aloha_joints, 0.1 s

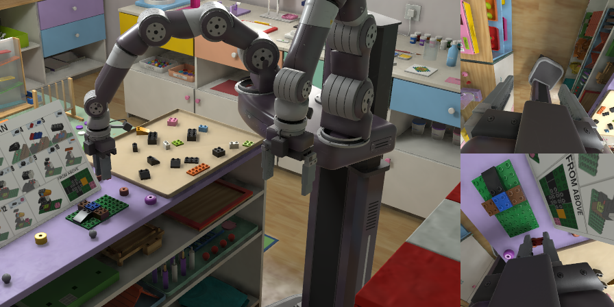R joints 22 54 28 67 -1 33 -31, 488 -359 845, -2 0 -100, 17 -99 0, 24. L joints 21 3 9 134 0 34 -3, 302 280 1075, 0 0 -100, 30 -95 0, 94. Torso joints 773. Base. Camera 1082 1265 1777, -48 -75 -45, -85 53 1
[0.364, 0.059, 0.149, 2.334, -0.004, 0.599, -0.056, 1.00, 0.376, 0.935, 0.481, 1.166, -0.015, 0.574, -0.533, 0.26, 0.773, 0.000, 0.000, 0.000]

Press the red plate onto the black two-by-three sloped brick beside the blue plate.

[0.365, 0.059, 0.149, 2.334, -0.003, 0.600, -0.058, 1.00, 0.274, 1.027, 0.411, 1.054, -0.010, 0.658, -0.519, 0.14, 0.773, 0.000, 0.000, 0.000]
